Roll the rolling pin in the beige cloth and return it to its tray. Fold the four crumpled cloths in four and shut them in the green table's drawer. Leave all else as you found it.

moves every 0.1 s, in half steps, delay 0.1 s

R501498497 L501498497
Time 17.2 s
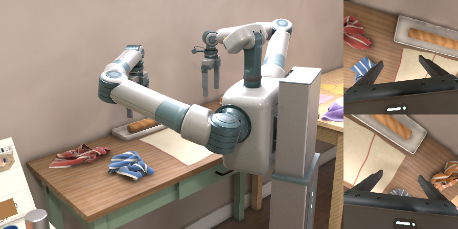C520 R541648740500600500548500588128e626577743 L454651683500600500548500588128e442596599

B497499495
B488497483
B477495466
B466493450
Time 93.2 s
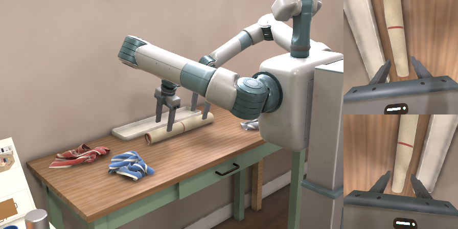C520 R524671723483596520439474575073e609568726 L481671688484597521561526425073e463567604

R501498497
hold
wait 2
R502504499 L500504500
R501510502 L499510503
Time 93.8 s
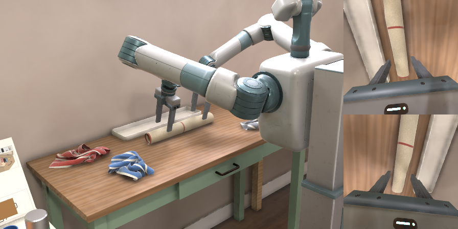C520 R524671723483596520439474575073e609568726 L481671688484597521561526425073e463567604

R499520504 L497520505
R497528505 L497526505
R496532506 L496532506
R496534506e483524499 L496534506
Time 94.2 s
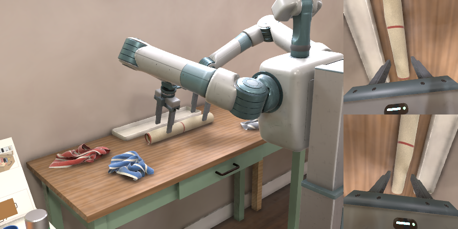C520 R523674723484597520439474575073e609570726 L480674689484597520561526425073e463569605

R496534506 L496534506e504526520
R496534506 L496532506
R497528505 L497528505
R497522503 L497524503e496534508
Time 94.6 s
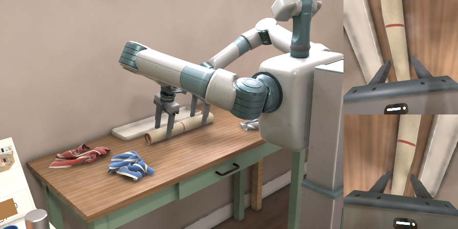C520 R522680725484597520439474575073e607573726 L480680690484597520561526425073e464572607

Le495530504
R500506500
hold
hold
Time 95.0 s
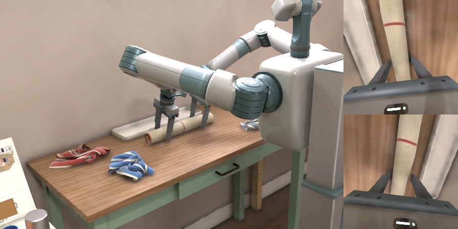C520 R522683725484597520439474575073e606576726 L479683691484597520561526425073e463576607

hold
R502498499500500500496 L502498499500500500496
hold
R501498497500500500496 L502498499500500500496
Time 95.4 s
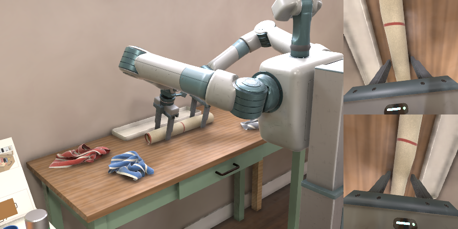C520 R522683725483597520439474575069e606576726 L479683691484597521561526425069e463576607

hold
R501498497500500500496 L501498497501500502496
hold
R501498497500500500496 L501498497500500500496
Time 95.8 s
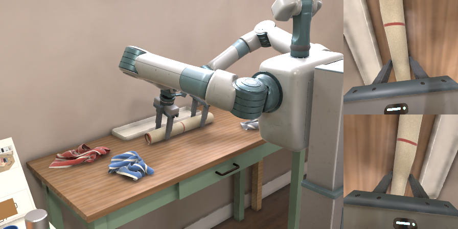C520 R522683725484597520439474575061e606576726 L479683691484597521561526425061e463576607

hold
R502498499500500500496 L502498499500500500496
hold
R502498499500500500496 L501498497500500500496
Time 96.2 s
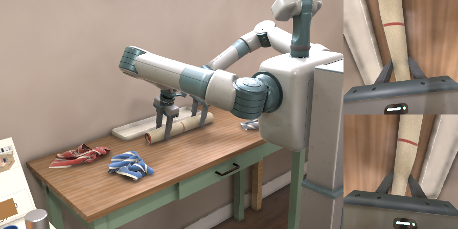C520 R522683725484597520439474575053e606576726 L479683691484597520561526425053e463576607

L501498497
R501498497500500500496 L501498497500500500496
hold
hold
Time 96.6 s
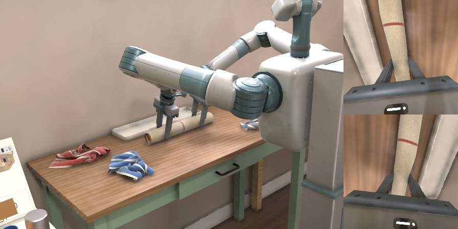C520 R522683725484597520439474575050e606576726 L479683691484597520561526425051e463576607

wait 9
R502486499 L502488499
R502474499 L500476500
R499458503 L499458503
R497446503 L497446503
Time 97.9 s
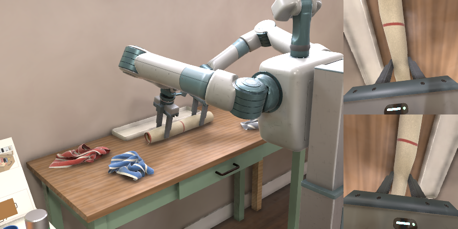C520 R522681725484597520439474575050e606575726 L479681691484597520561526425050e463576607

R494442508 L494442506
R490442514 L487442513
R477446526 L475446527e509484508
R461452542 L461452540e512494517
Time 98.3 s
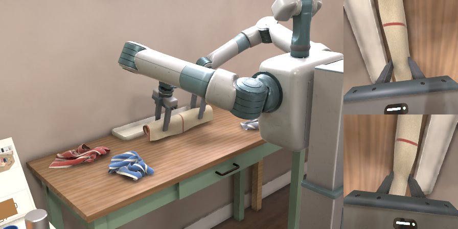C520 R520673727484597520439474575050e608571726 L478673692484597520561526425050e463572605

R447458555 L447460555e515504527
R437466565 L437466565e518516534
R435478570 L433478571e520528542
R433490571 L433488571e523540549
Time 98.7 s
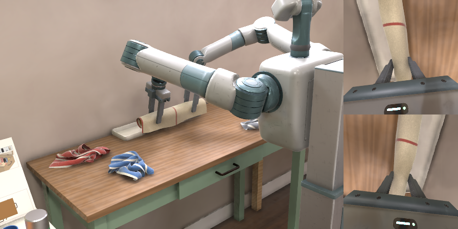C520 R512667736484597519439475575050e604571725 L469667701484597520561525425050e465571608

R433500571 L433498571e526548555
R435506570 L433504571e531554557
R441510564 L439512564e535558562
R450516554 L449516555e535556556
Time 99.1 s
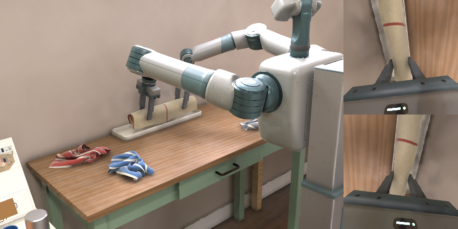C520 R500667748484597519439475575050e594578721 L458667713484597520561525425050e468577616

R463526542 L463526542e533552548
R476538529 L475538527
R489544516 L488544514
R496544508 L494544506
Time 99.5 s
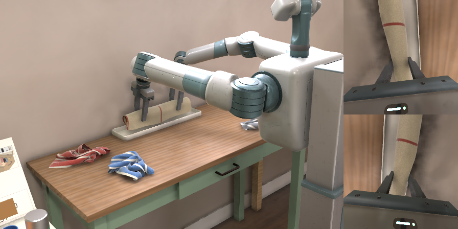C520 R494672755484597520439475575050e586586717 L451672720484597520561526425050e473585623

R502540499 L500538500
R504532494 L504530494
R508522491 L508520491
R509512489 L509512489
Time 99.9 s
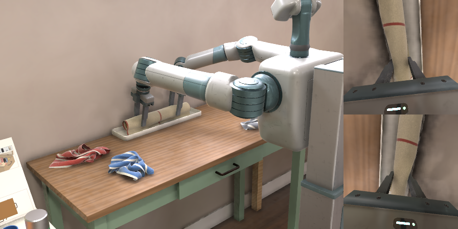C520 R494679755484597520439474575050e584591717 L451679721484597520561526425050e474590625

L508504491
hold
L503498497
R503496497
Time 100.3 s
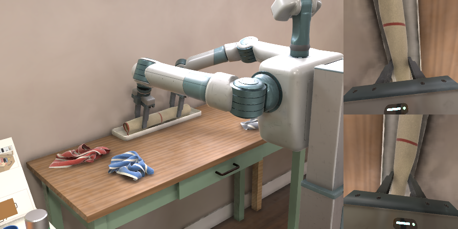C520 R494680754484597520439474575050e585592717 L452680720484597520561526425050e473590624

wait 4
R503494497 L503494497
hold
hold
hold
R503496497
R505498496 L503498495
R506502494 L504500494
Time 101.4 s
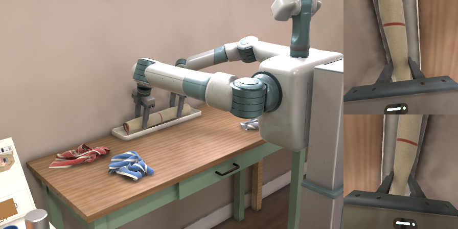C520 R494680754484597520439474575050e585591717 L452680720484597520561526425050e473590624

R506504494 L506504492
R506506494 L506504492
R506506494e492504494 L504506492
R506504494e494506496 L504504494
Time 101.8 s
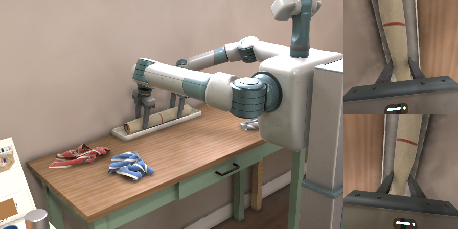C520 R495681754484597520439474575050e586592718 L452681719484597520561526425050e472590623

R506504494e494506496 L504504492
R506506494 L504506492
R502496499 L501496497
hold
